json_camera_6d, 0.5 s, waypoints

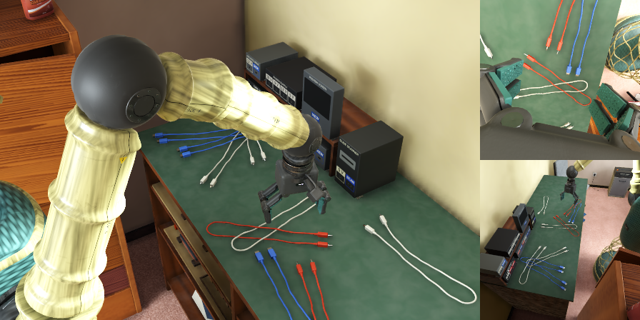R 121 115 1231, 1 71 70, -98 15 -14, 112. Base. Camera 1862, -3 -78 -62
{"arm": {"position": [0.121, 0.115, 1.231], "rotation": [0.208, 0.686, -0.697, -0.978, 0.151, -0.143], "gripper": 0.112}, "base": [0.000, 0.000, 0.000]}

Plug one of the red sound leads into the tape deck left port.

{"arm": {"position": [0.129, 0.139, 1.201], "rotation": [0.159, 0.689, -0.707, -0.987, 0.120, -0.106], "gripper": 0.112}, "base": [0.004, 0.000, 0.042]}
